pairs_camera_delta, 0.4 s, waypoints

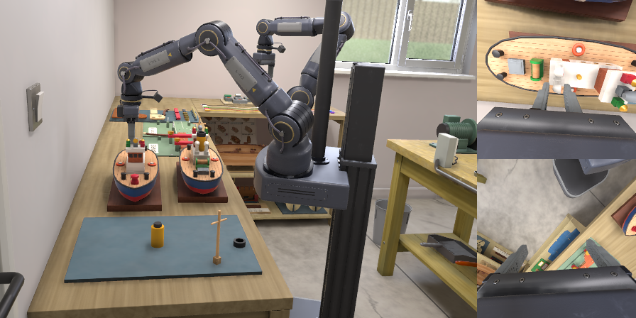R 101 -330 1989, -6 96 28, -57 19 -80, 110. L -359 -66 1561, -7 95 30, 18 30 -93, 26. Base. Camera 563, 6 -96 -28

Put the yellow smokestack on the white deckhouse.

R: position x=+0 y=+0 z=+0 | L: position x=+24 y=-44 z=-67 rotation rx=+0.0 ry=-0.5 rz=-0.2 grip=+22 | base forward=+0 left=+0 turn_left=+0.0
